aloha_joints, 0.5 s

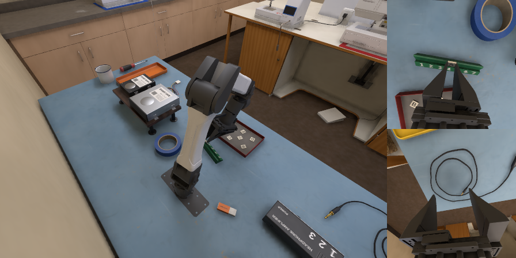R joints 0 28 72 83 89 1, 398 -296 917, -5 2 -100, 1 100 2, 75. L joints -11 20 107 78 100 -20, 254 382 855, -43 9 -90, 19 98 1, 17. Camera -108 59 1444, 45 50 -74, 75 -66 0
[-0.189, 0.350, 1.859, 1.361, 1.743, -0.346, 0.23, -0.001, 0.481, 1.253, 1.455, 1.551, 0.012, 1.00]

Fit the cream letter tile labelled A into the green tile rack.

[-0.184, 0.385, 1.879, 1.318, 1.751, -0.335, 0.20, -0.001, 0.481, 1.253, 1.455, 1.551, 0.012, 1.00]
